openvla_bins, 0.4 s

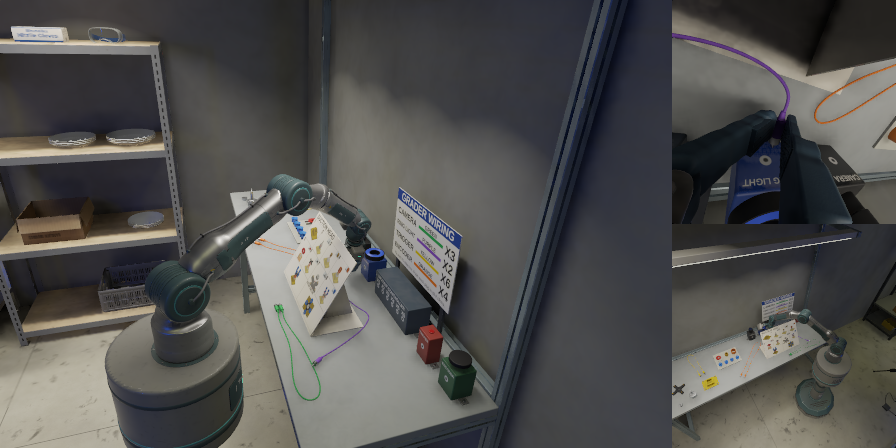R 55 170 1726, -10 71 69, -32 -68 66, 12. Base. Camera 957, 3 -90 -43

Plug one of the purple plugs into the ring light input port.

133 132 136 129 129 133 0 128 128 128
